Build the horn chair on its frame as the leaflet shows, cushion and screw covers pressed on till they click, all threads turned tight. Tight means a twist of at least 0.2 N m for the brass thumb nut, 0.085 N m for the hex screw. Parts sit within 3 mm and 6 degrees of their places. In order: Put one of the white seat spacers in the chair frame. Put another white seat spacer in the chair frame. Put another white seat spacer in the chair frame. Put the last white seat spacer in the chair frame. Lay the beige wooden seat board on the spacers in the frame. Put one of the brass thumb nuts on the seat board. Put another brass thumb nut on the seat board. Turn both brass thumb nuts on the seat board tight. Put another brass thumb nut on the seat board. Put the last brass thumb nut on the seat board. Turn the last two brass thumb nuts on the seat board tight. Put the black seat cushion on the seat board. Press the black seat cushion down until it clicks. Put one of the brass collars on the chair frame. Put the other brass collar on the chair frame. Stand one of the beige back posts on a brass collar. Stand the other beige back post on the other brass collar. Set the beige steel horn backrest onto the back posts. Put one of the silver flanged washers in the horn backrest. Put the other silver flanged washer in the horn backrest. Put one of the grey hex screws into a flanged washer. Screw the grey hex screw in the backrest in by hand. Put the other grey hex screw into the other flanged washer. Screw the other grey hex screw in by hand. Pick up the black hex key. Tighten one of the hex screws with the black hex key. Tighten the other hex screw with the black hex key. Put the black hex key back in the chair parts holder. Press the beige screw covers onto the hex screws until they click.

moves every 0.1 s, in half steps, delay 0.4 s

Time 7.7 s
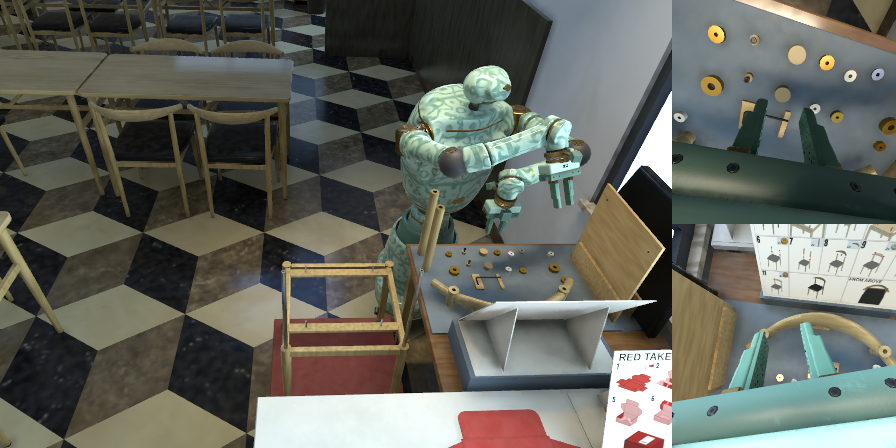C541 R679705522521582447407500463035e601689552 L656769565500600502600500509035e720705598

B475546468
B474548466
B473548466
B474547467
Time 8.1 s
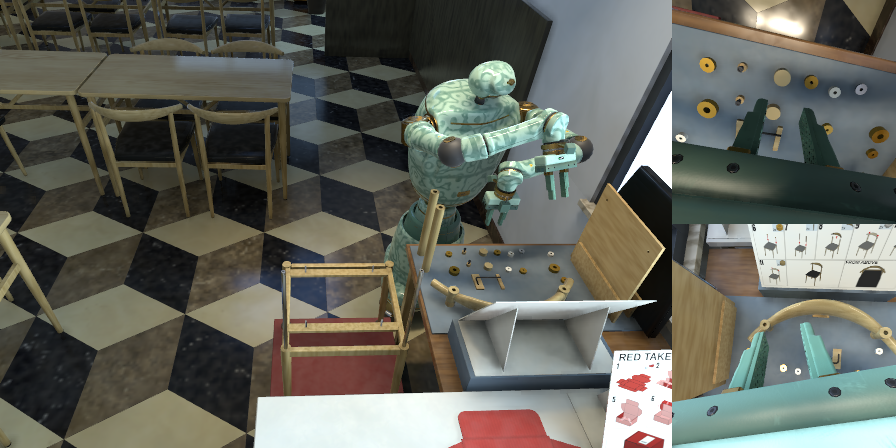C541 R679705533517582445405500470035e604689570 L659769578500600502600500501035e725705606

B475544469
B477541472
B479537475
B482531478
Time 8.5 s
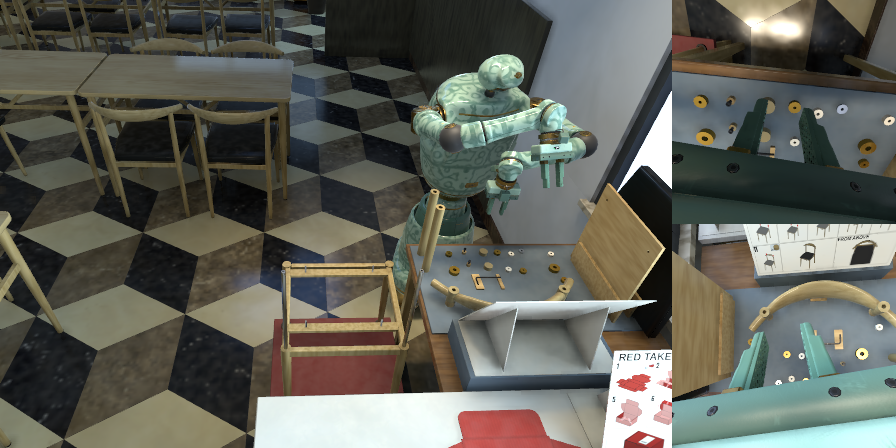C541 R680705547512582444402500480035e609689591 L665769594500600501600500491035e733705614

B486524483
B491516488
B495509494
hold
